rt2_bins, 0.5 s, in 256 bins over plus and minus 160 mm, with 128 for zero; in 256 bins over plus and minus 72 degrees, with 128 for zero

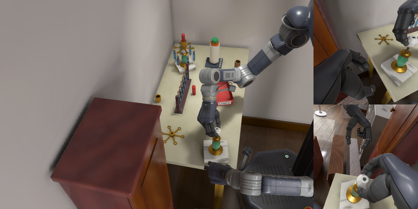R 460 75 174, -28 18 -94, 54 84 0, 29, tips 15 23 124, 23 67 125, 7 67 125, -10 43 56, -22 42 51. L 474 242 142, -20 -50 -84, -92 38 -1, 43, tips 15 -18 124, 24 -76 125, 6 -76 125, -10 -40 66, -22 -39 60. Base. Camera 645 855 1215, 5 -68 -73, -99 5 -11

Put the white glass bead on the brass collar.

0 128 128 106 128 128 128 216 128 128 128 128 128 128 128 128 128 128 128 128 128 128 128 128 128 128 128 128 128 140 128 128 128 128 128 128 128 128 128 128 128 128 128 128 128 128 128 128
